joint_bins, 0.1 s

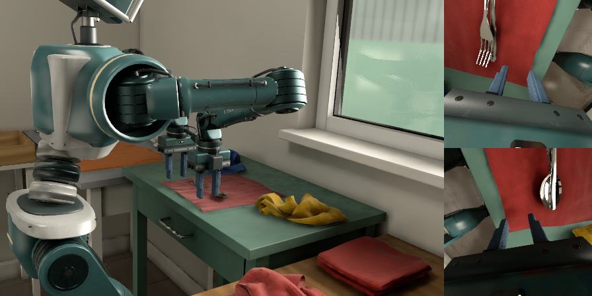R joints 97 27 -114 122 -96 69 5, 329 -72 861, 0 1 -100, 100 0 0, 38. L joints 97 36 -115 125 83 -70 0, 335 117 862, 0 1 -100, -100 -1 0, 38. Torso joints 377. Base. Camera -340 -1106 1291, 55 80 -24, 83 -56 4

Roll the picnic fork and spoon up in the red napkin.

125 127 126 127 124 126 129 89 125 127 126 127 124 130 129 89 128 128 128 128
